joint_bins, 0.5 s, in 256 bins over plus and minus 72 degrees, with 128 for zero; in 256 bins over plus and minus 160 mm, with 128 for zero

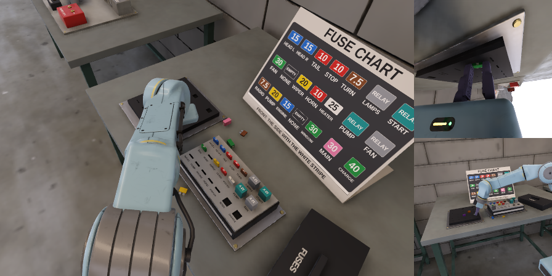R joints -42 34 14 76 -13 56 -38, 442 524 32, 11 41 -91, -97 25 0, 18. Torso joints 313. Base. Camera 253 67 585, 37 51 -78, 82 -57 2

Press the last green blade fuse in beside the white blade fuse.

121 121 123 123 96 157 99 34 128 128 128 128
